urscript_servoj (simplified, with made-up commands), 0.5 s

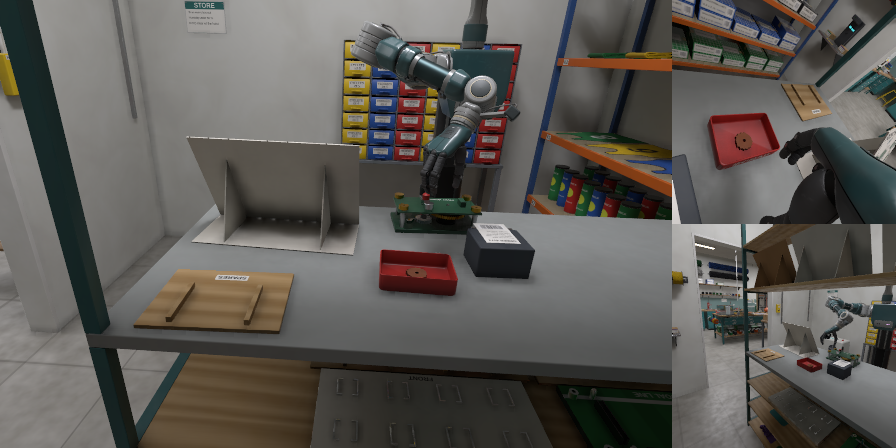R joints 106 35 -118 96 -113 85 -62, 603 -181 181, 1 1 -100, 59 -81 0, 70, tips 14 4 124, 23 89 125, 7 89 126, -10 40 66, -21 39 59. Torso joints 763. Base. Camera 1497 -418 455, -92 -1 -39, -2 100 2
servoj([1.8487, 0.6067, -2.0651, 1.6841, -1.9776, 1.4908, -1.0736])
rq_move(70)
set_thumb([0.014, 0.004, 0.124])
set_index([0.023, 0.089, 0.125])
set_middle([0.007, 0.089, 0.126])
set_ring([-0.010, 0.040, 0.066])
set_little([-0.021, 0.039, 0.059])
set_torso([0.763])
set_base([0.000, 0.000, 0.0000])

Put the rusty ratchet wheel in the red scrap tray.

halt
